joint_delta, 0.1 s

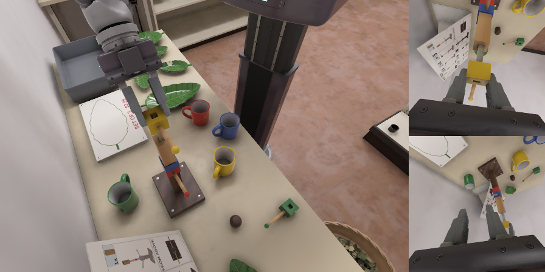R joints 33 27 28 130 -74 -46 -6, 367 -207 368, 50 50 -71, -70 71 1, 35. L joints -32 56 -2 90 130 -57 -42, 509 81 377, 22 62 -75, -94 34 0, 37. Torso joints 992. Base. Camera 644 333 694, -42 -38 -82, -65 76 -2

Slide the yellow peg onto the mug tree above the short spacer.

L500512505494494507510463 B500500500
